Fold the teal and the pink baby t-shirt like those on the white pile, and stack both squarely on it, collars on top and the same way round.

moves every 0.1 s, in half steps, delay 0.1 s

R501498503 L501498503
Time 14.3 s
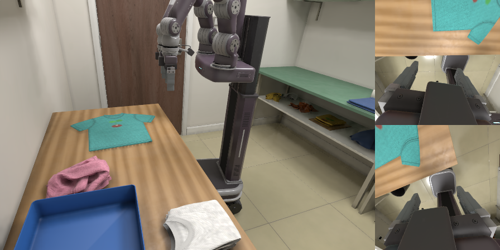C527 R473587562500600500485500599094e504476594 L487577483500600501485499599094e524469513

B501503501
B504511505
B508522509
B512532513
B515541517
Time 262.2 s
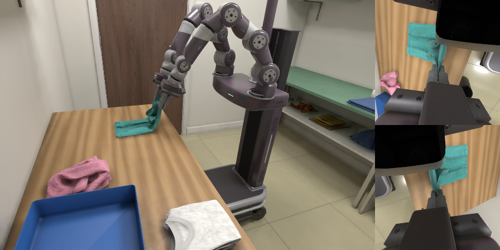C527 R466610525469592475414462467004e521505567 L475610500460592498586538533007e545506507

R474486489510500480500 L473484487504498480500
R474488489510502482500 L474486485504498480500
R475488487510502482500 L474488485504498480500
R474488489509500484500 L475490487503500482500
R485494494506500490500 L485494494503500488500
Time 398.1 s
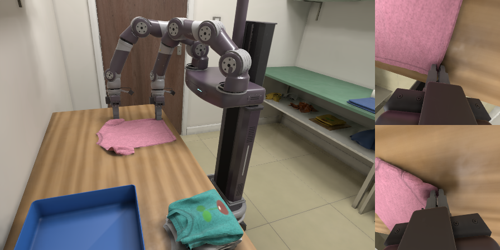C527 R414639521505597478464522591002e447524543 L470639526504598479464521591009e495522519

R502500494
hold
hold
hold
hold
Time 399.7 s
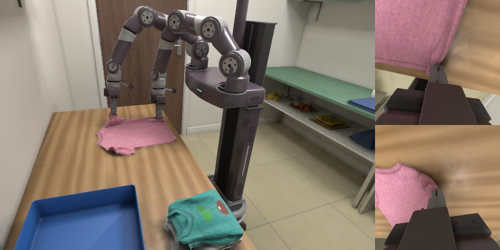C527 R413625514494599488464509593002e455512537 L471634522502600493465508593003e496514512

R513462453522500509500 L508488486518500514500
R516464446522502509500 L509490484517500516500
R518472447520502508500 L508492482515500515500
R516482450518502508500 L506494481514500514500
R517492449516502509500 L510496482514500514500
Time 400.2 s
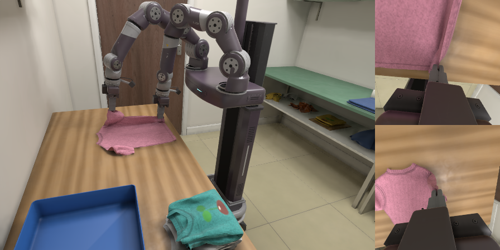C527 R416616501486599507464489593002e463508525 L473632518488599508465488593003e501509504

R520504448513502510500e512514472 L512500481516500513500e584534440
R517510453511500511500e516524457 L513504484516502509500e566532450
R516514461510500508500e515528463 L512506488514502508500e542524466
R512514466508500508500e515528469 L510504491512502507500e522512479
R513516469508500508500 L509504493510502506500e498500488
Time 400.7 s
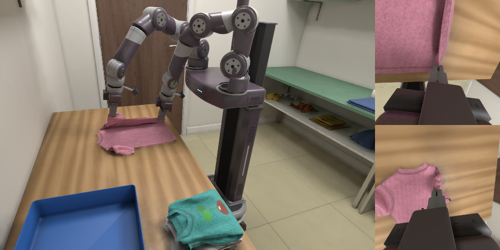C527 R421617488478596519467475591002e469514513 L474632514477595522467471590003e519516490

R513518469507500509500 L508504490512500507500e487496490
R513520469507500509500 L505504489513500510500e488502486
R513524469505500509500 L505506489513500510500e492506484
R513524469505500509500 L505506489512502507500e489508485
R512526470503498508500 L504506491512502507500e487510484
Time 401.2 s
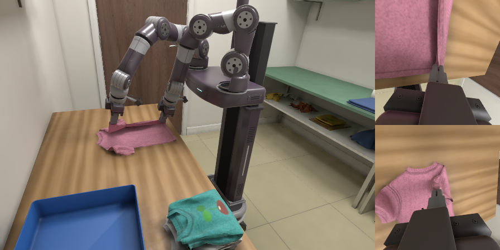C527 R424623479471592526470466589002e472523505 L476633511470589533470458586003e518517486

R513530475503498508500 L505506493513500505500e485512485
R509534478503500508500 L504506495513500505500
R508534482503500508500 L504508495513502505500
R506522490501498507500 L503504497
R503508497
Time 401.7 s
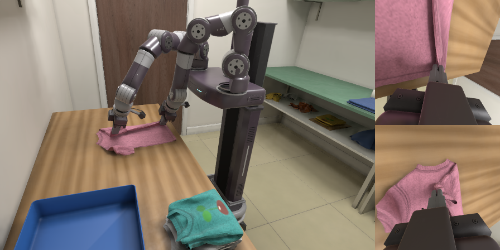C527 R427632472465589529472460587002e476535499 L476635509465583544474447581003e515521482

L502498501500500500500
R501498503 L501500503
hold
hold
L502498501
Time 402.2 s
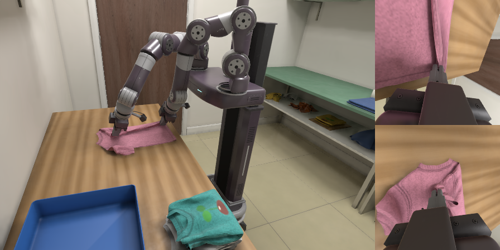C527 R427633472463588529472460587002e477536498 L476636508465582544474446580003e514521481

hold
R499498502
hold
hold
R499500508 L499500508e492500503
R496502514 L497502512e488502508
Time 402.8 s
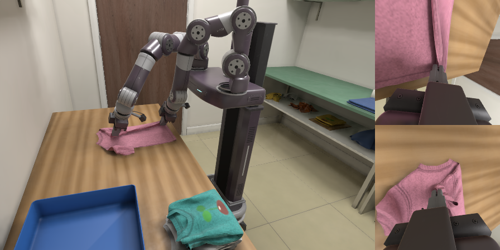C527 R427633472463588529472460587002e476536498 L476636508465582544474446580003e514521481

R496504514 L497502512e489502506
R498502510500500500510e497502501 L499500508500500500507e489500506
R500500504498500499507e498502504 L500498504e487498501
R503498499498500499515 L503498499500500500509e489498500
R504496495 L503496497e495496496
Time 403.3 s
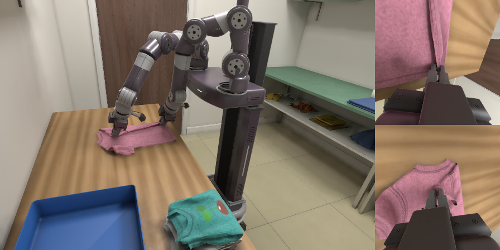C527 R426634474464589528472460587008e475536499 L476636510465583544474446580017e511521483

R505494493498500499516 L504496495500500500509e496496494
R505496493e500500500 L505496493e490496494
R506494492498500499500e504502500 L506494490500500500503e490494494
R508490486494500498500 L506490485498500499500
R510484482489498495505 L508484482494500500503
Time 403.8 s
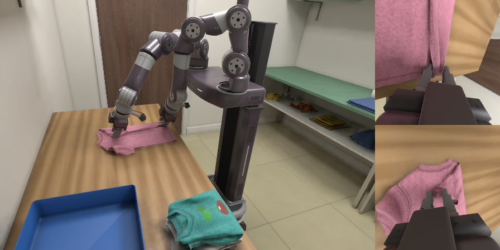C527 R427633472465589527471462588026e476536499 L477635508465583544474446580029e510520482

R511476483487498495500 L508478480492500499500
R512472488487498495500 L509474478493498497500
R509470495488498493500 L507472477494498498500
R507468505489500491500 L507472479496500498500
R509464515489500489500 L503470477496500498500
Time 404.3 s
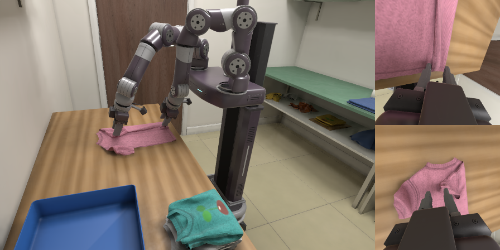C527 R429627468469594516468474591031e477528501 L479629501466585540473451583032e513512479

R510460522489500489503 L500468478494500498503
R510456528489500489500 L500466478494500498500
R511458531491498490500 L498466480496500498500
R506472522494498493500 L498480488
R502490510 L499494497498500499500
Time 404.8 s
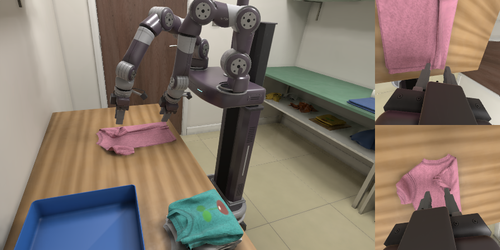C527 R432616474478597507465486593034e476513509 L479620495468587537472454584035e515503476

hold
hold
hold
hold
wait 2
L501498503
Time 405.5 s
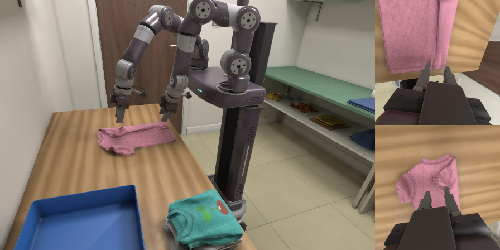C527 R432616475479597506465486593034e475512510 L479620495468588536472455585035e515503476

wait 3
R504494526498500495500 L508490471499500497500
R509490551495500491500 L512484440500500496500
R513490557493500491500 L508482430500500496500
R515490552494500489500 L505484431499502493500
R519492547494500489500 L502486432499502493500
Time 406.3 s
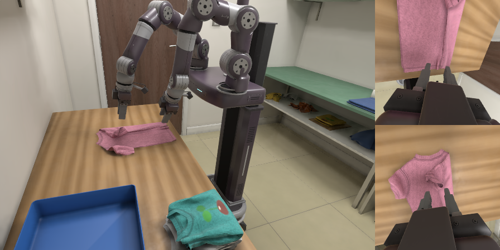C527 R433615483483599503465491593034e474506515 L480617485470588536471455585035e515499468

R521494543494500489500 L501488435498500495500
R525496539494500489500 L497488440496500494500
R530496532494500489500 L493490445497500492500
R532496526494500489500 L491494449499500493500
R535498521494500489500 L489496454498500495500
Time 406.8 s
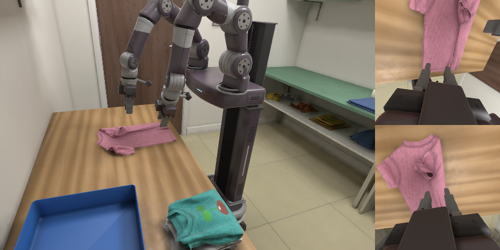C527 R439613494493600497464501593034e473500523 L480614468476590536469458585035e511496457

R541500517499500493500 L483498458495500496500
R545502512506500496500 L478500460493500495503
R552504504510500498500 L471502460493500495500
R558506500509500499500 L468504458494500498500
R561506495507500499500 L465506459494500498500
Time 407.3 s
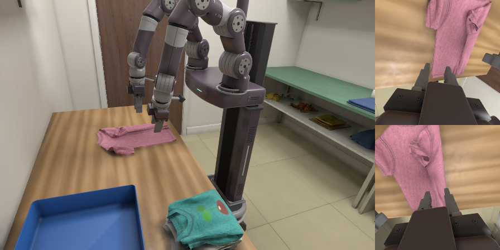C527 R451614497499600498464501593034e477497524 L474614456481592533468462587038e507496450

R562508491507500499500 L463506463493500495500
R561510489509500499500 L462506467493500497500
R560512486509500499500 L462506471493500497503
R554512484507500499500 L466506477494500498500
R549510481507500499500 L468508482494500498500
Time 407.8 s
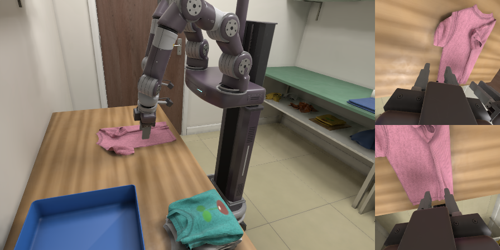C527 R467617494499600506464494593034e486497517 L464616445485595528467468589041e501501447

R545510480506500500500 L472508488494500498500
R542512478505500504500 L475508492494500500500
R540512476505500504500 L479510493
R539514473505500504500 L478512495496500500500
R538514470504500506500 L479512498496500498500
